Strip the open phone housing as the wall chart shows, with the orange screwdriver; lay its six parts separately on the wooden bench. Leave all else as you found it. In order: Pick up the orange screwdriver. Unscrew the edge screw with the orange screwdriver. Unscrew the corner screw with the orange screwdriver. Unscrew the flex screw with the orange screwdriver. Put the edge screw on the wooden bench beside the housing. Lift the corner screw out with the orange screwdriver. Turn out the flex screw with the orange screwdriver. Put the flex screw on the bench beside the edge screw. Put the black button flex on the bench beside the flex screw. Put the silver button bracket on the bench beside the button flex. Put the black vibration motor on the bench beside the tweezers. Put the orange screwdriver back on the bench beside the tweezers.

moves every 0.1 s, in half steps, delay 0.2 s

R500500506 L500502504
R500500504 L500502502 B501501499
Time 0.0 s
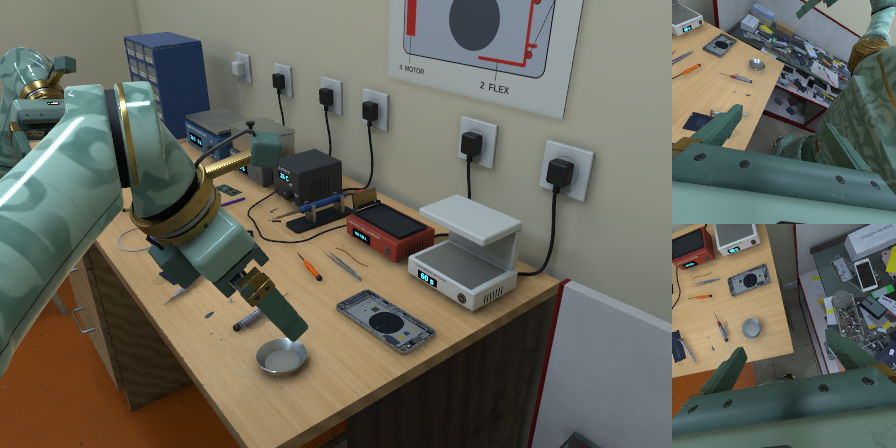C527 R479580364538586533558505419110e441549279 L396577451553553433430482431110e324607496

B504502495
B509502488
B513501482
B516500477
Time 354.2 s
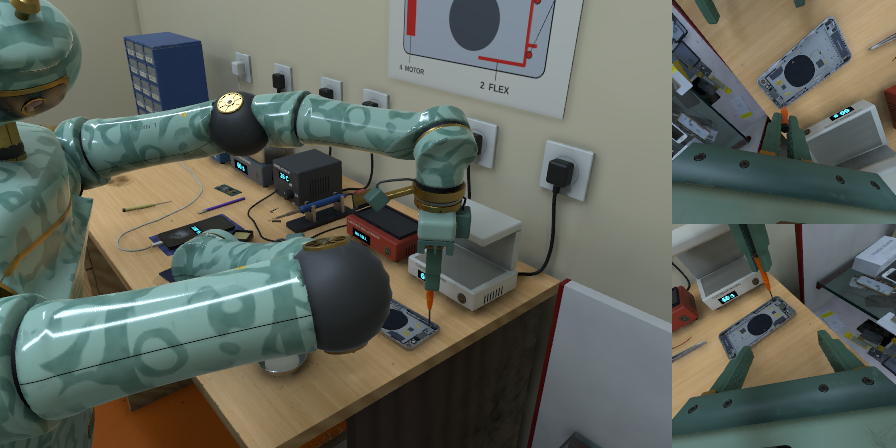C527 R500623409580558518522500402090e497566345 L531614420500600500517500599010e463559443

L498496500500588500500
L498498500500610500500
L498500498500616500500
L498500500500616500500
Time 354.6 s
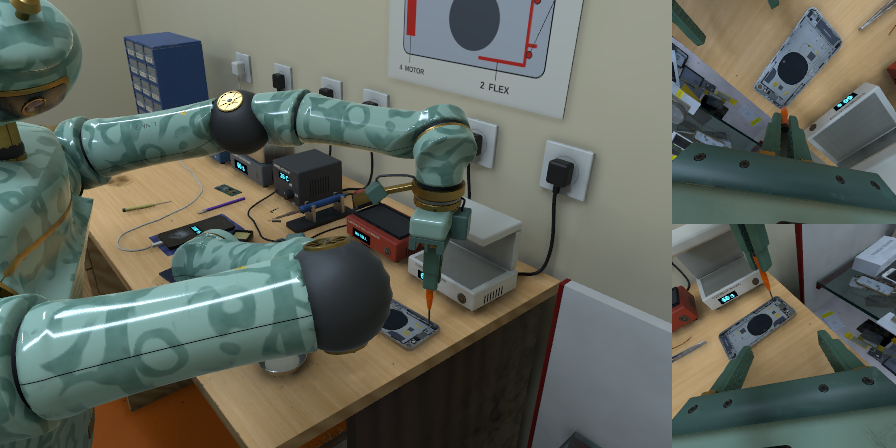C527 R500623409580558518522500402090e497566345 L531613420500600500547500589010e463559444

L500498500500614500500
L500498500500614500500
L498498500502614500500
L498498500502616500500
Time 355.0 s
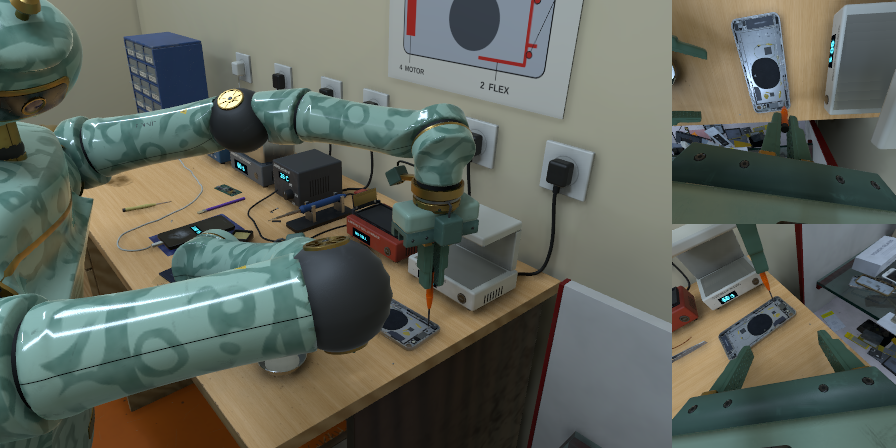C527 R500623409580558518522500402090e497566345 L531613420500600500597500525010e463558445

L500498500500616500500
L500500500500614500500
L500500502500614500500
L500498502500614500500
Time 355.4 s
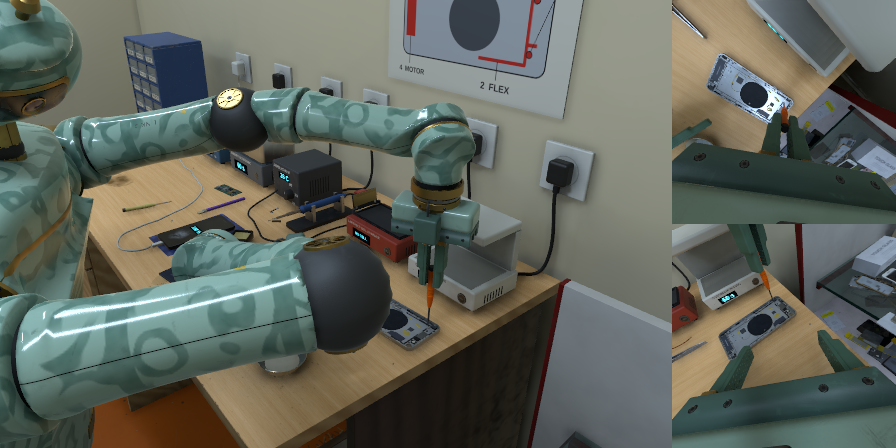C527 R500623409580558518522500402090e497566345 L531613420500600500584500446010e463558444

L500500500500614500500
L500500500500614500500
L500500500500614500500
L500498500500616500500
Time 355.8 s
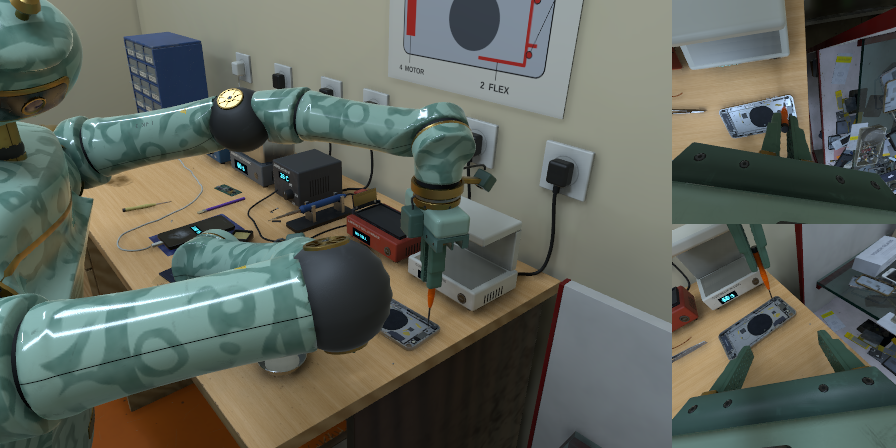C527 R500623409580558518522500402090e497566345 L531613420500600500517500401010e463558445

L500498500500614500500
L500498500500614500500
L500500500502614500500
L500500500502616500500
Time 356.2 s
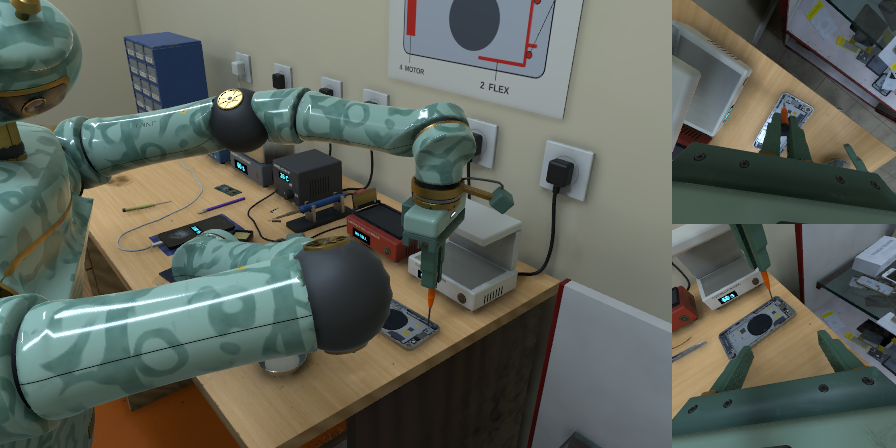C527 R500623409580558518522500402090e497566345 L531613420500600500439500421010e463558445

L500500498500614500500
L500498498500614500500
L500500500500616502500
L500500500500614502500
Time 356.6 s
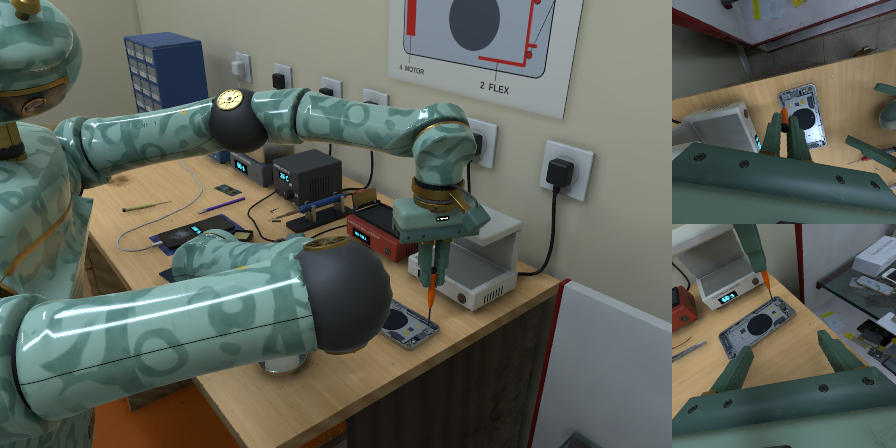C527 R500623409580558518522500402090e497566345 L531613420500600500400500491010e463558444

L498500498500610500500
L498498500500594500500
L500498500500576500500
L500500498500544500500
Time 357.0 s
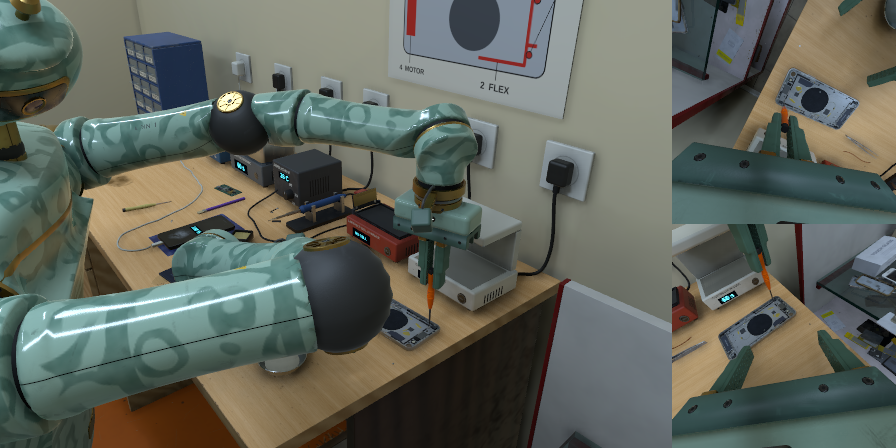C527 R500623409580558518522500402090e497566345 L531613420500600500426500567010e463559444

hold
hold
hold
hold
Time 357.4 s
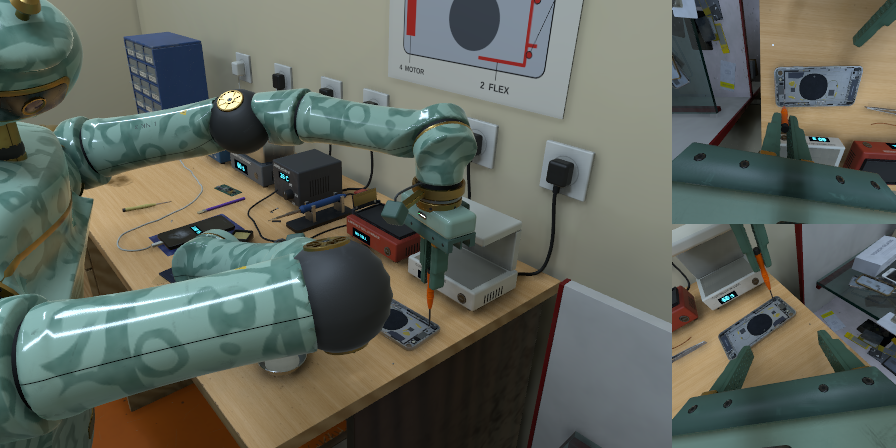C527 R500623409580558518522500402090e497566345 L531613420500600500454500589010e463559444

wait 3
L498502502
L500504502500476500500
L500504502500432500500
L500504500500400500500
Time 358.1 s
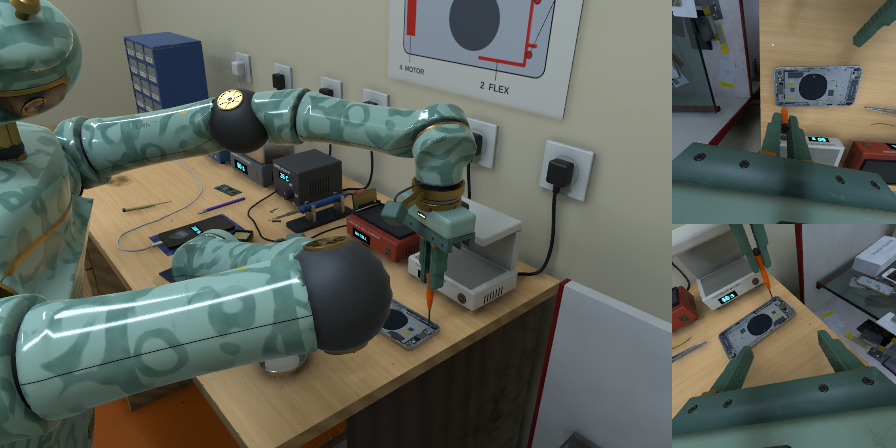C527 R500623409580558518522500402090e497566345 L531613420500600500452500588010e463559444

L498504500500386500500
L498504500500384500500
L500506500500386500500
L500506500500388500500
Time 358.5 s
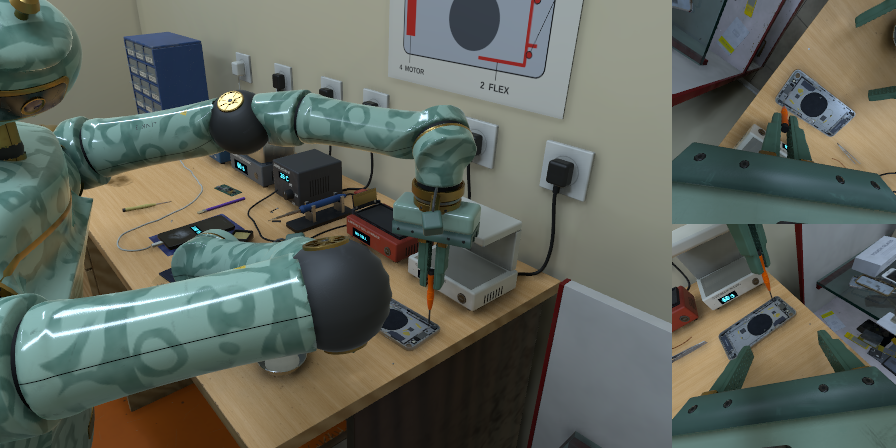C527 R500623409580558518522500402090e497566345 L531614420500600500406500535010e463559444

L500506500500386500500
L500506500500386500500
L500506502500386500500
L500506502500386500500
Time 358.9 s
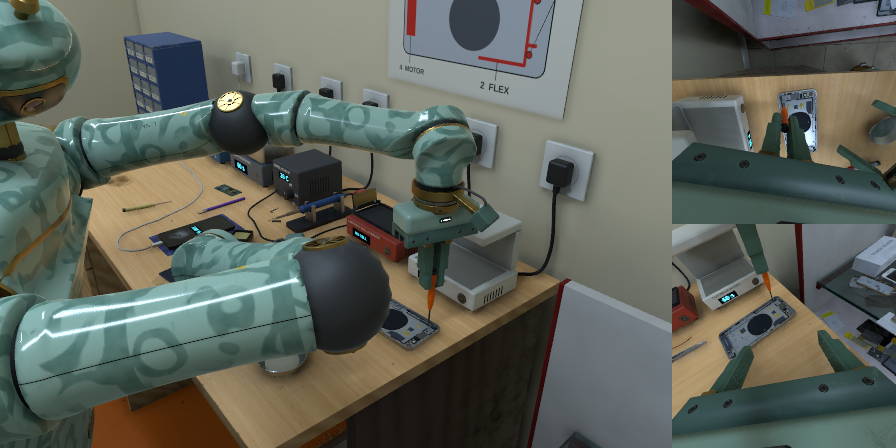C527 R500623409580558518522500402090e497566345 L531614420500600500411500455010e463559444

L500506502502386500500
L498506500502386500500
L498506500502386500500
L498504502500386500500
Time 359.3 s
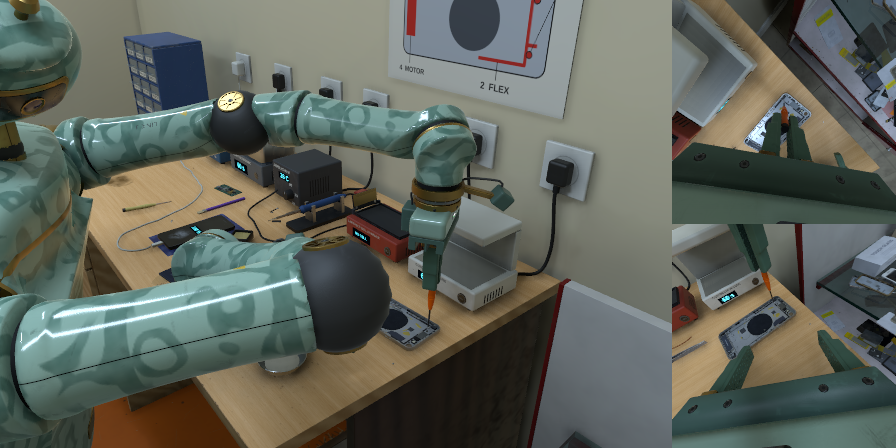C527 R500623409580558518522500402090e497566345 L531614420500600499472499404010e463559444

L500504502500386500500
L500506502502386500500
L500506500502386502500
L498504500502386502500
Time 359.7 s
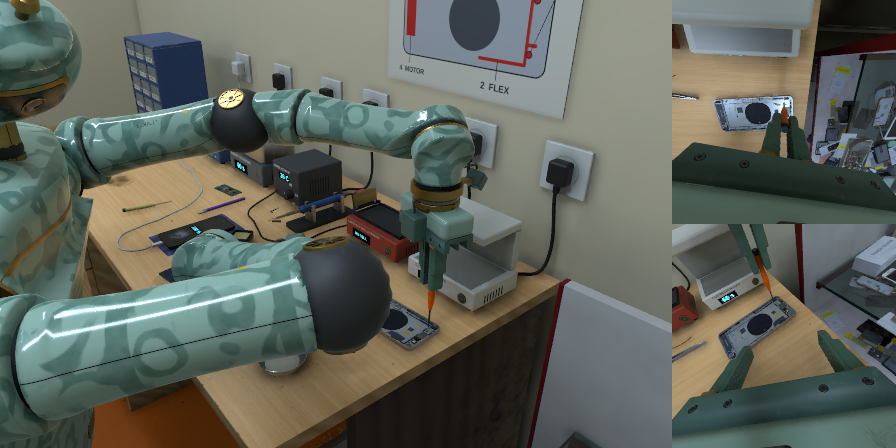C527 R500623409580558518522500402090e497566345 L531614420500600499552499415010e463559446

L498504500500386500500
L498504502500386500500
L500504502500386502500
L500504500500386502500
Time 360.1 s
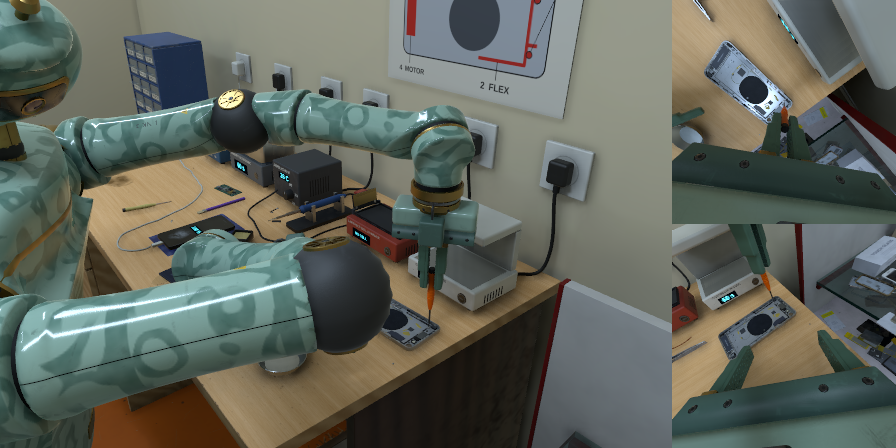C527 R500623409580558518522500402090e497566345 L531614420501600500598499481010e463559445

L500504500500386500500
L500502500500386500500
L500502500500386500500
L500504500500394500500
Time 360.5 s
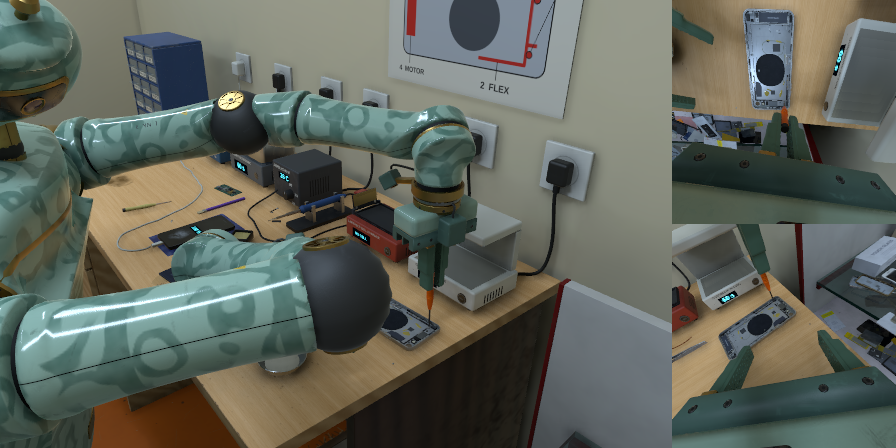C527 R500623409580558518522500402090e497566345 L531614420500600500581500558010e463559445

L498502500500414500500
L500502500500442500500
L500502500500472500500
hold
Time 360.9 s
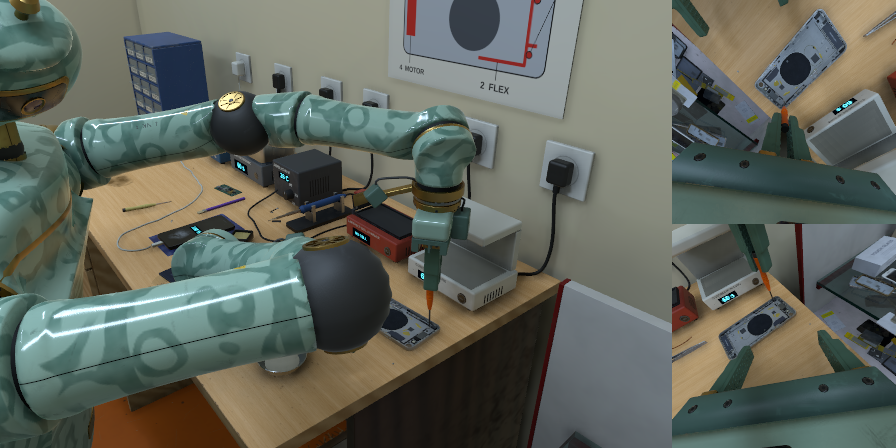C527 R500623409580558518522500402090e497566345 L531614420500600500525500597010e463560445

hold
hold
L500504500
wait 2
L500498500
L500496500500510500500
L498496500500548500500
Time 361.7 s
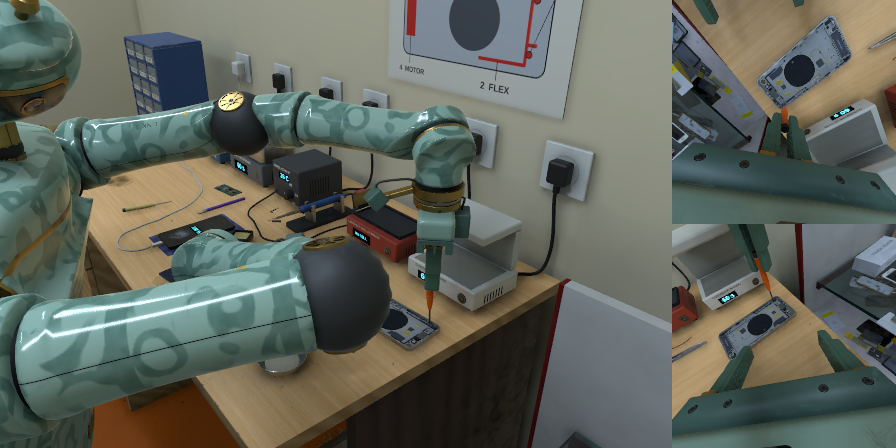C527 R500623409580558518522500402090e497566345 L531614420500600500517500598010e463560445

L498498498500588502500
L498498500500610502500
L498500500500614500500
L498498502500616500500
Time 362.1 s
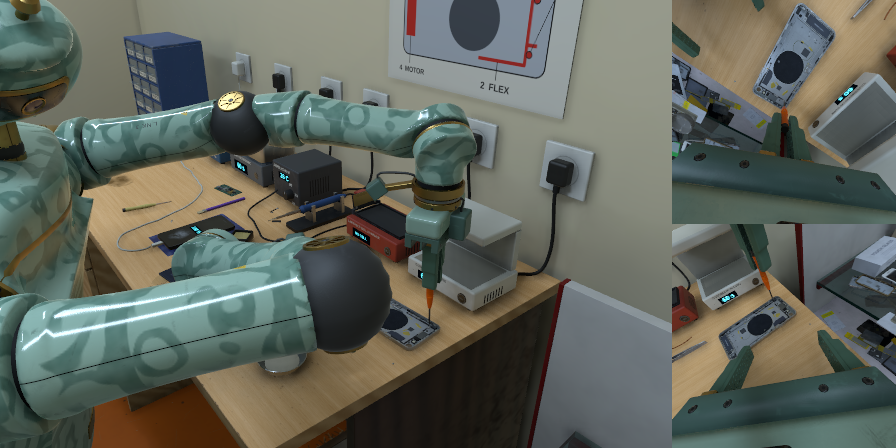C527 R500623409580558518522500402090e497566345 L531613420500600500556500583010e463559444

L498500500500614500500
L500500498502614500500
L500500500502614500500
L498498500500614500500
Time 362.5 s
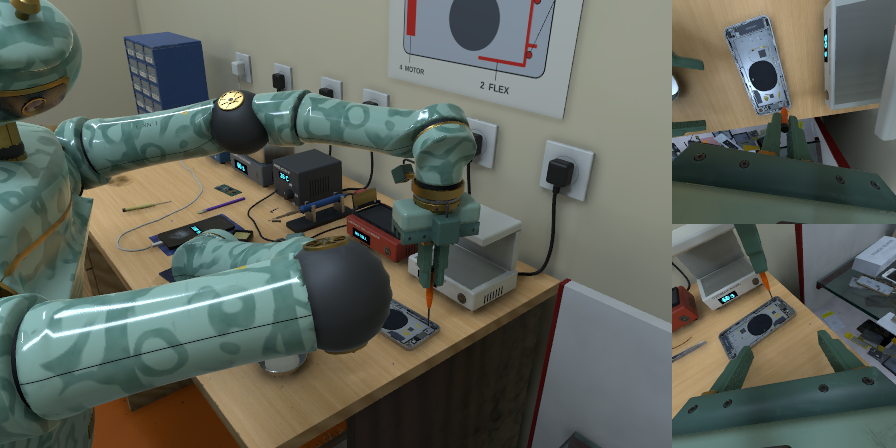C527 R500623409580558518522500402090e497566345 L531613420500600500599500514010e463559445

L498498502500614500500
L500498502500616500500
L500498500500614500500
L500500500500614500500
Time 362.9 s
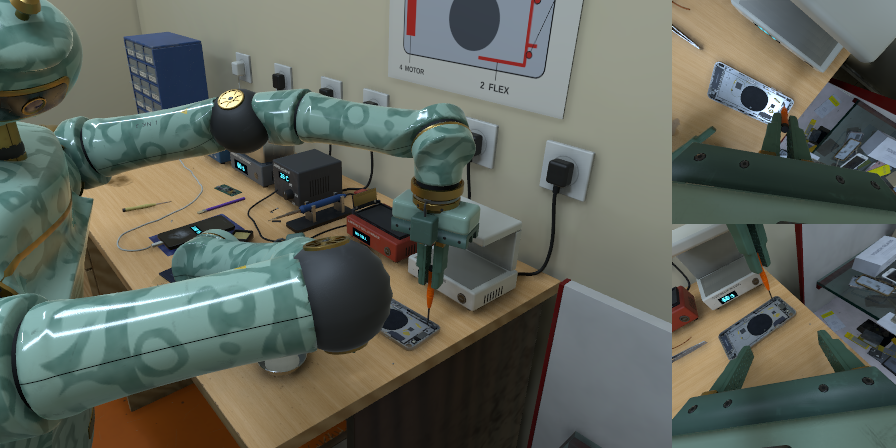C527 R500623409580558518522500402090e497566345 L531613420500600500577500436010e463559445

L500500500500614500500
L500498500500614500500
L500498500500616500500
L500498500500614500500
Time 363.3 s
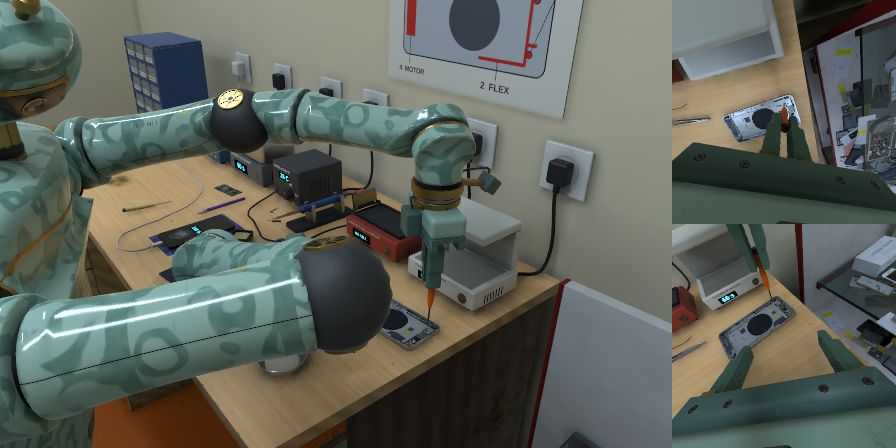C527 R500623409580558518522500402090e497566345 L531613420500600500506500400010e463559445

L500500500500614500500
L500500500500614500500
L500498500500614500500
L500498500500614500500
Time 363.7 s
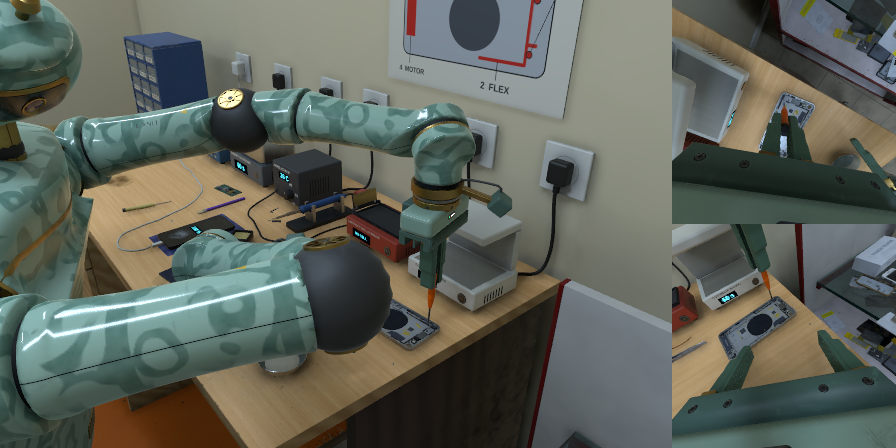C527 R500623409580558518522500402090e497566345 L531613420500600500430500428010e463559445

L500498500500614500500
L500500500500616500500
L500500500502616500500
L500500498502614500500
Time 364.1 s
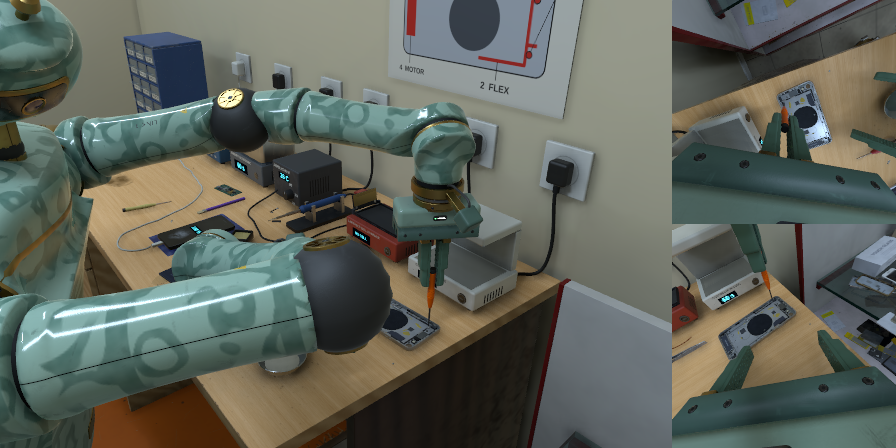C527 R500623409580558518522500402090e497566345 L531613420500600500400500503010e463558445

L500498498500610502500
L500500498500596502500
L498500500500576500500
L498500500500542500500
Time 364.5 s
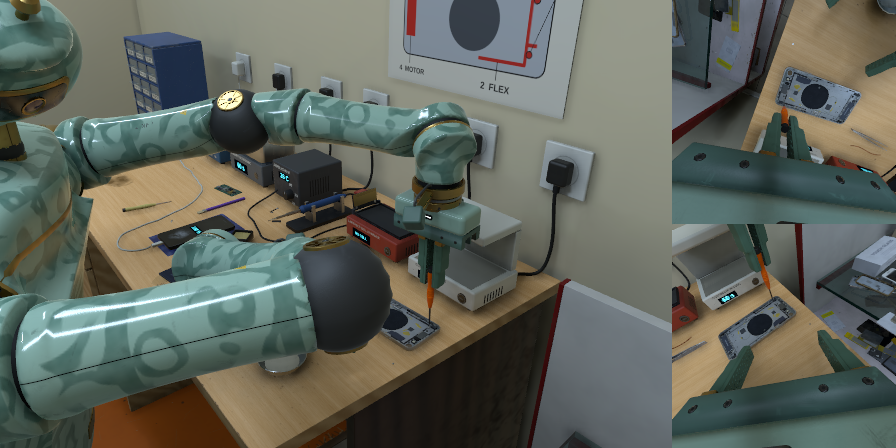C527 R500623409580558518522500402090e497566345 L531613420500600500433500574010e463559444

L500498500500516500500
hold
hold
hold
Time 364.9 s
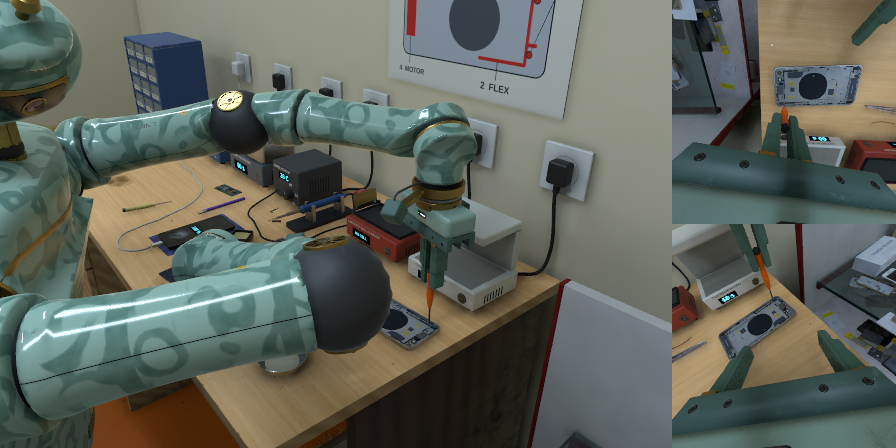C527 R500623409580558518522500402090e497566345 L531613420500600500455500590010e463559444

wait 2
L498500502
L498502502
L500502502500476500500
L500504500500432500500
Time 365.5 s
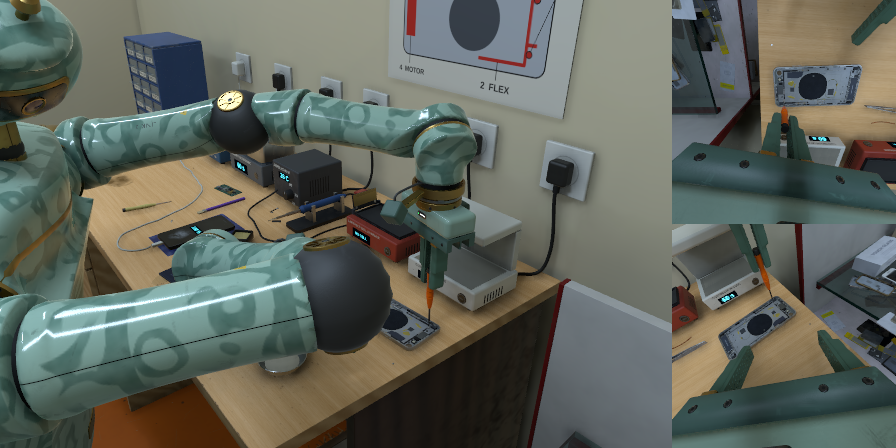C527 R500623409580558518522500402090e497566345 L531613420500600500455500589010e463559444

L498504500500398500500
L498504500500386500500
L500504500500384500500
L500504500500386500500
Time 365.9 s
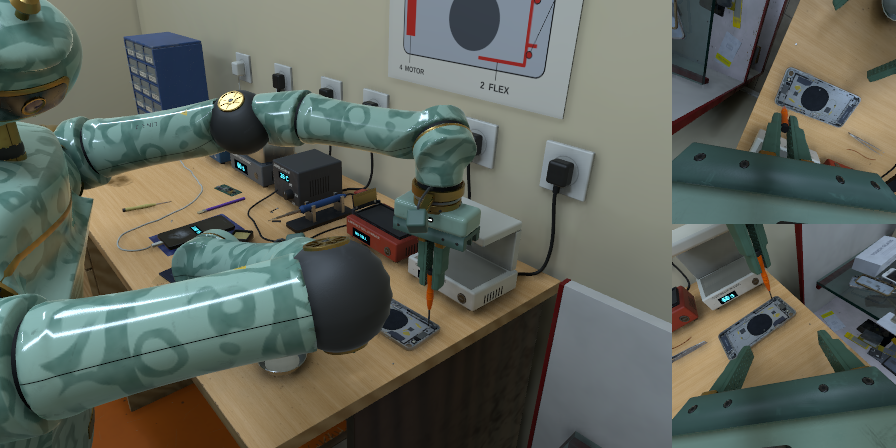C527 R500623409580558518522500402090e497566345 L531614420500600500416500555010e463559444

L500504502500386500500
L500506502500386500500
L500504502502384500500
L500504500502384500500
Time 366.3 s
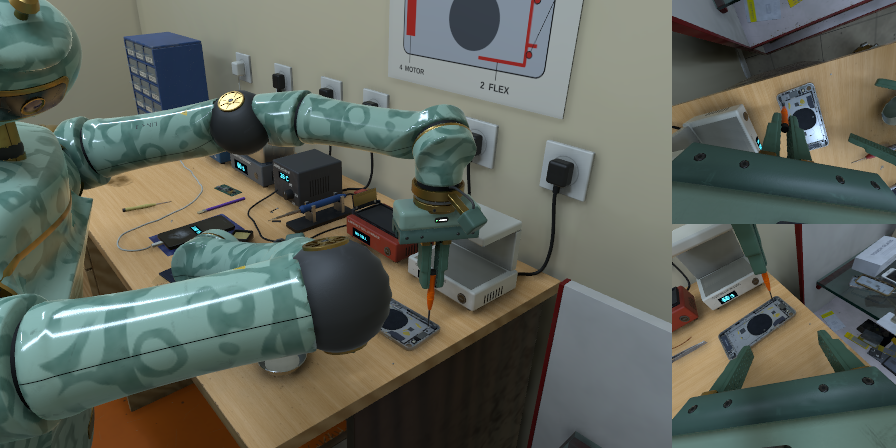C527 R500623409580558518522500402090e497566345 L531614420500600499403499476010e463559445

L500506500502386500500
L498504502502386500500
L498504502502386500500
L500506502500384500500
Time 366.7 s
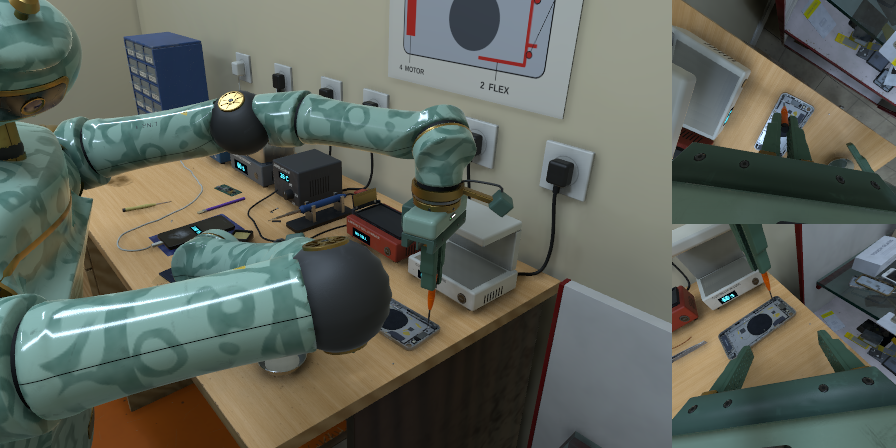C527 R500623409580558518522500402090e497566345 L531614420500600500452499412010e463559445

L500506500500386500500
L500504500502384500500
L500504500502384500500
L500504502502386500500
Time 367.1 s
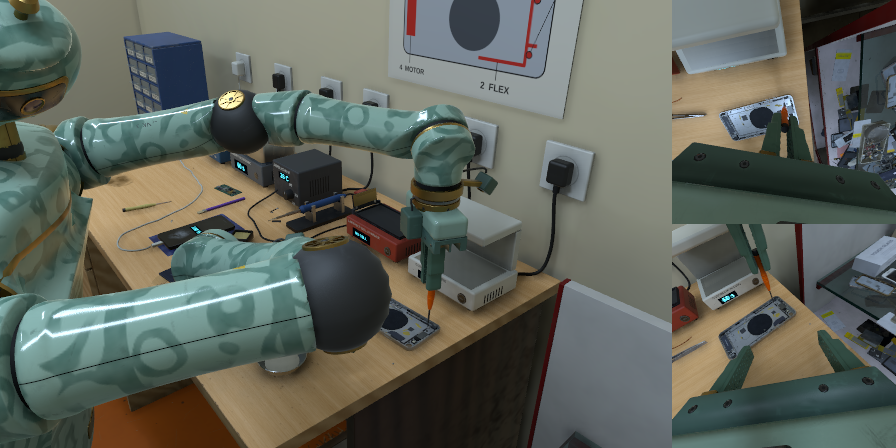C527 R500623409580558518522500402090e497566345 L531614420500600499533499406010e463559445

L500504502500386500500
L500504500500386500500
L500504500500386500500
L500504500500386500500
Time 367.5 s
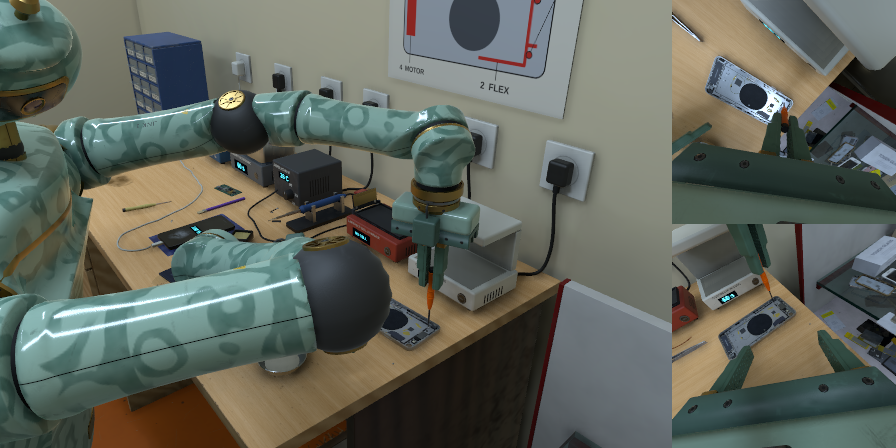C527 R500623409580558518522500402090e497566345 L531614420500600500592500461010e463559445

L500502502500384500500
L500502502500384500500
L500502502500384500500
L500504500500386500500
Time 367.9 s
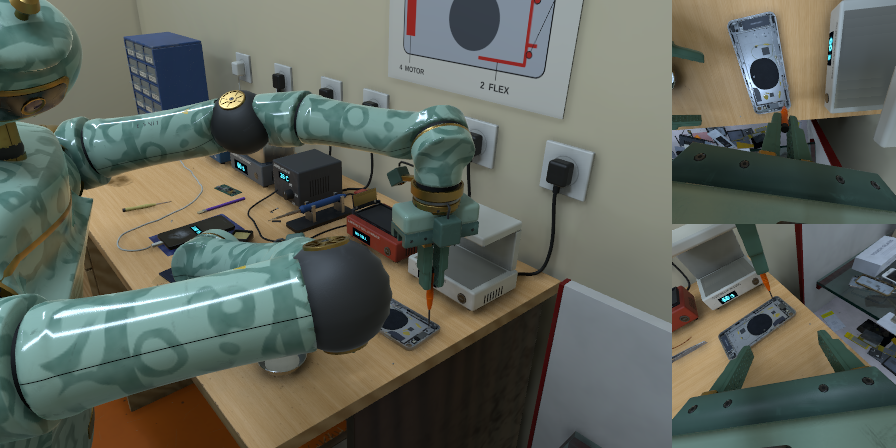C527 R500623409580558518522500402090e497566345 L531614420500600500591500542010e463559445

L500502500500396502500
L500502500500414502500
L500502502500442500500
L498502500500472500500
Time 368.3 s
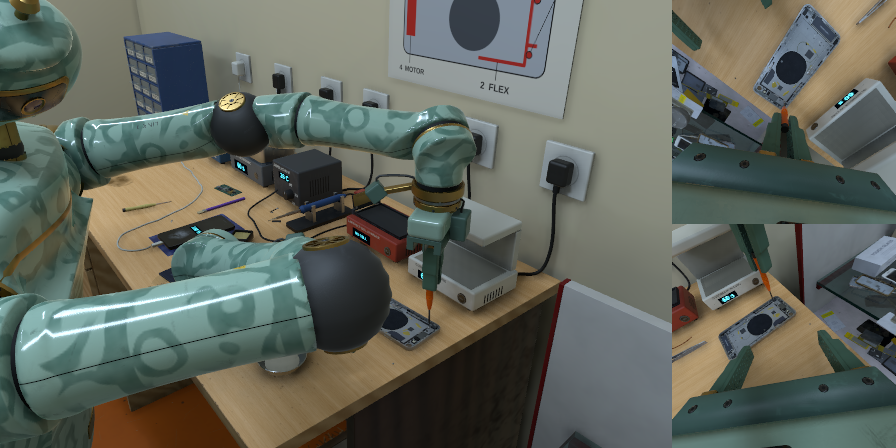C527 R500623409580558518522500402090e497566345 L531614420500600500535500593010e463560445

hold
hold
hold
hold
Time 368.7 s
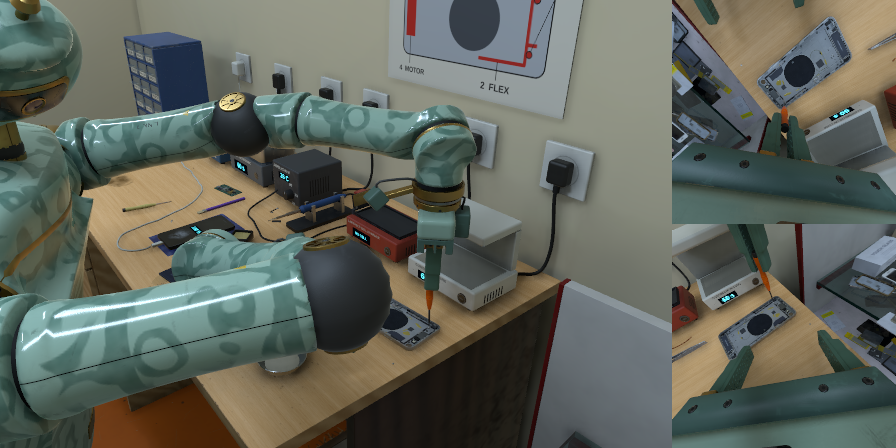C527 R500623409580558518522500402090e497566345 L531614420500600500517500599010e463560445

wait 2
L500496500500492500500
L498490500500488500500
L492486504498516498500
L485488509496552494500
L475490516493576490500
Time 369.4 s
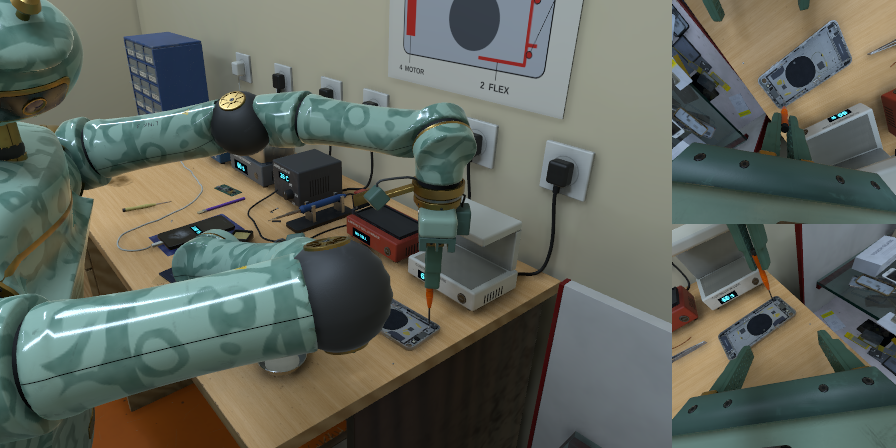C527 R500623409580558518522500402090e497566345 L531613420500600500513500599010e463560445

L463490522491588485500
L454492529489596479500
R502500500500500500489 L446494533488602475500
R516502497499502510500 L442500536492604470500
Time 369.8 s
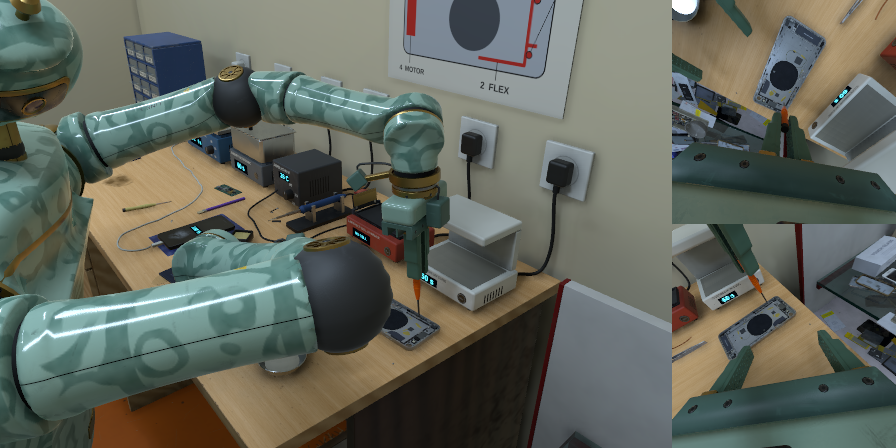C527 R500623409580558518522500402090e497566345 L525611424508599493564500577010e460554462

R536502494495502522479 L440504536496604464500
R559504488494504534500 L442508534498602460500
R577504485493506545479 L446510533501600458500
R583504483493506551500 L452514531507592457500
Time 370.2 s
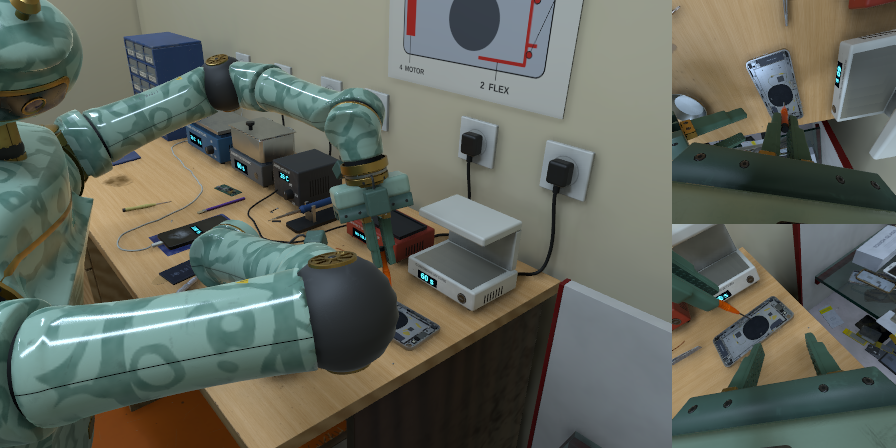C527 R505623409573566516521501402058e498567340 L513611431521595478597481513010e450555488

R581504485493506551489 L460516527509586457500
R564508502493506551500 L469516520514576463500
R544512523493506551493 L481514513514564471500
R526514538493506553500 L490512507509538481500
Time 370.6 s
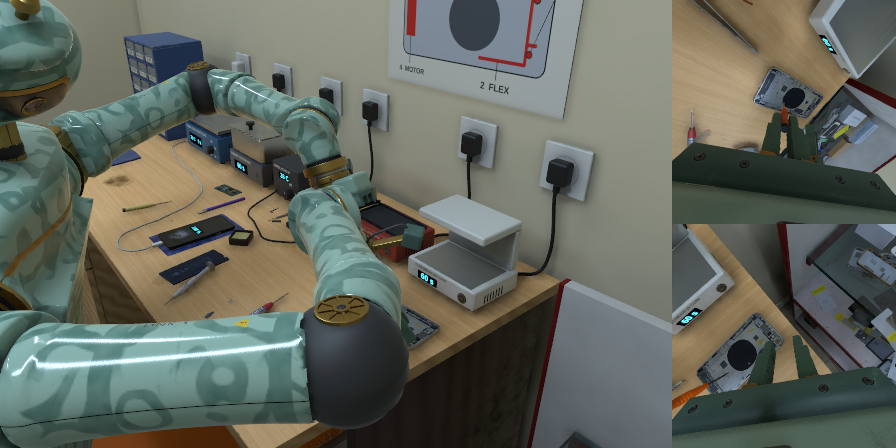C527 R522624406546588508515502401025e499570329 L504614437531588465575455452010e436560505

R515514547493506551493 L496510502504514494500
R511512547493506547500 L498508500
R511512545493506543496 L500506500
R506514532496504530500
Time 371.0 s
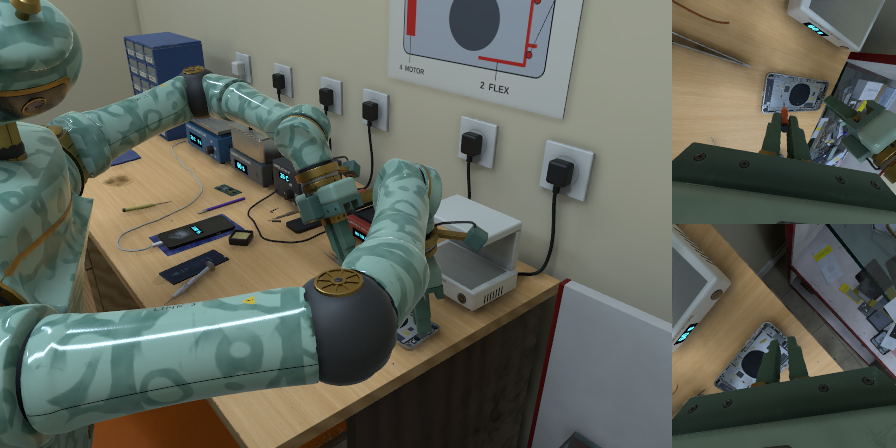C527 R527627414510599502510501401011e498572342 L502616438532587463556451433010e433563508

R501520516499502514500
R502516502
hold
hold
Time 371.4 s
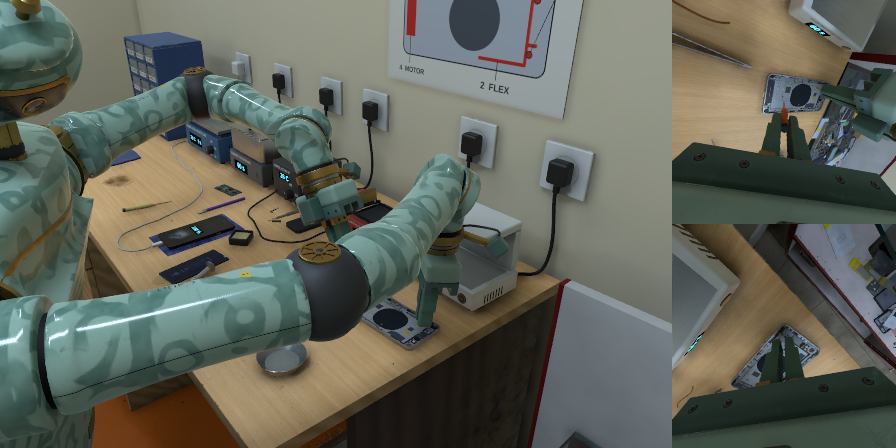C527 R529631420491600500508500400005e493575359 L502617438532587463557451434010e433563508

R500500500
hold
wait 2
R500500500498500500500
R500502500
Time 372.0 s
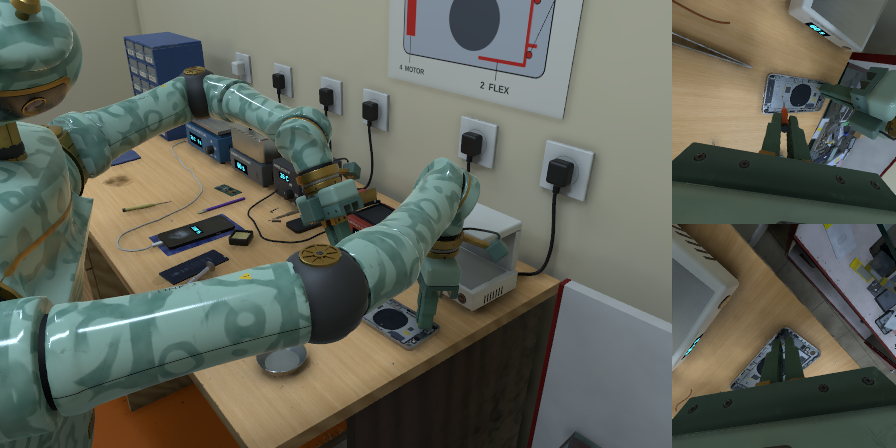C527 R529631420492600500508500400005e493576360 L502617438532587463557451434010e433563508

R500502500
R500504498
R500504500
R500504500
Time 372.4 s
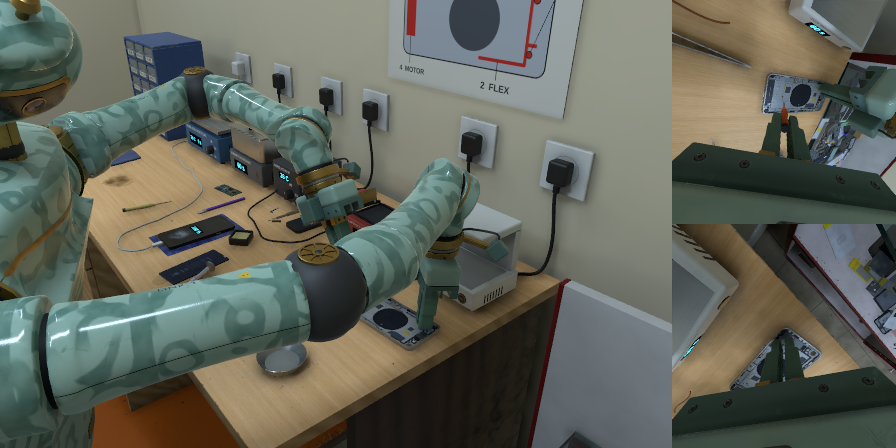C527 R529632420492600499508499400005e493576361 L502617438532587463557451434010e433563508

R500506500
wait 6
R500502498
R500500498
hold
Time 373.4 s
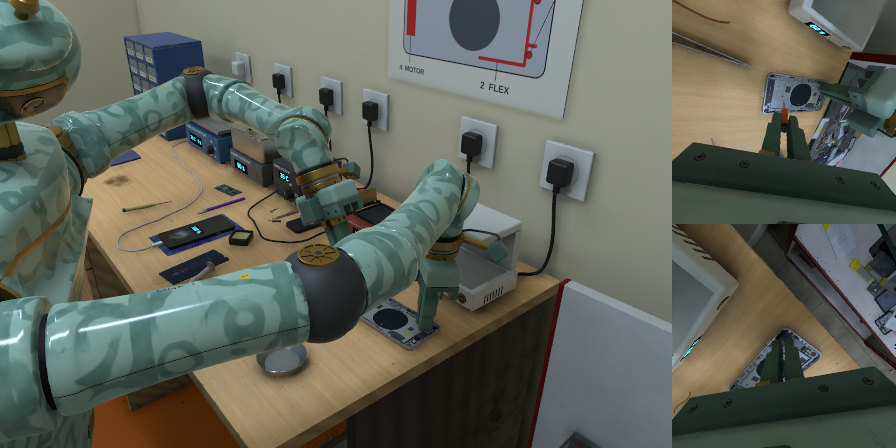C527 R529632420492600499508500400005e493577360 L502617438532587463557451434010e433563508

hold
R498502500
R498506500
hold
hold
R498506498
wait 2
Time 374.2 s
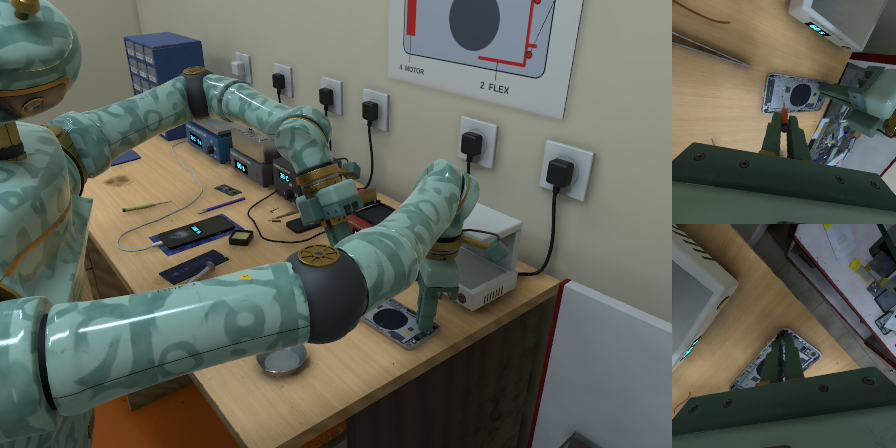C527 R529632420492600499508500400005e493577360 L502617438532587463557451434010e433563508

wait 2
R500502500
R500500500
R500496498
R500494498
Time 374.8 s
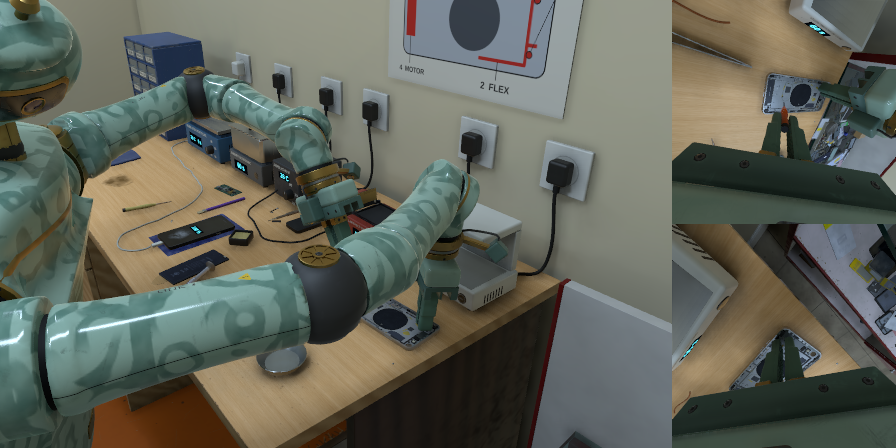C527 R529632420492600499508500400005e493577360 L502617438532587463557451434010e433563508

hold
hold
hold
hold
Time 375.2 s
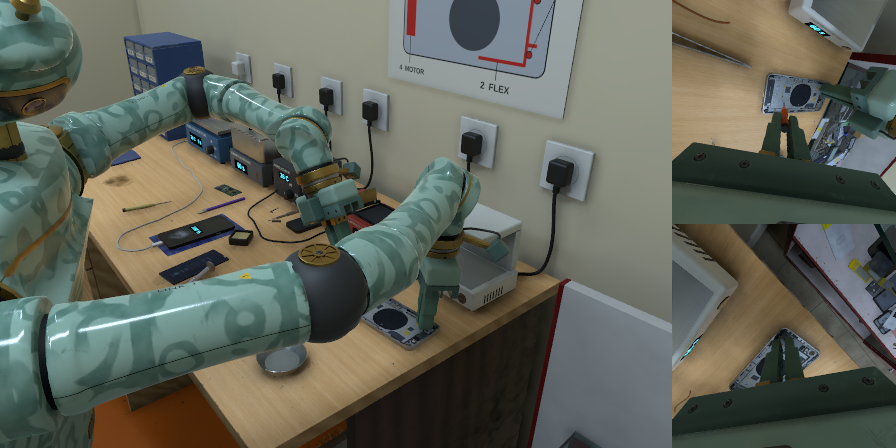C527 R529631420492600499508499400005e493576360 L502617438532587463557451434010e433563508

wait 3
R498500500
R498502500
R500506500
R500506500
R500504500
R500506500
hold
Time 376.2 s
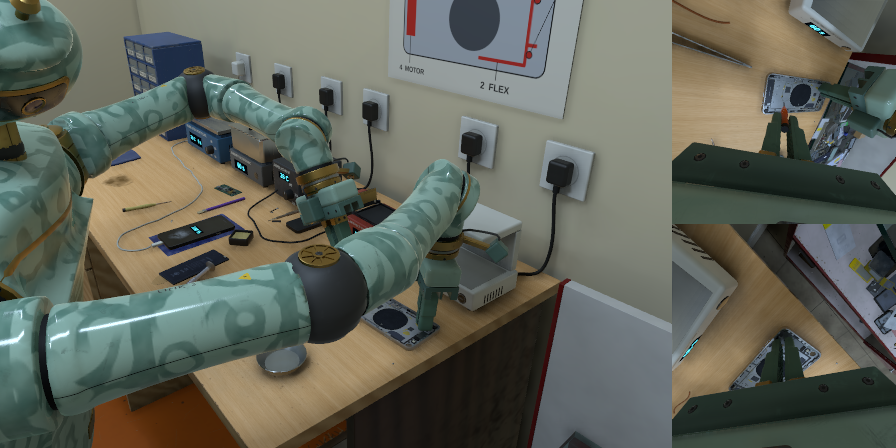C527 R529632420492600499508500400005e493577360 L502617438532587463557451434010e433563508

hold
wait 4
R498502500500500502497
hold
hold
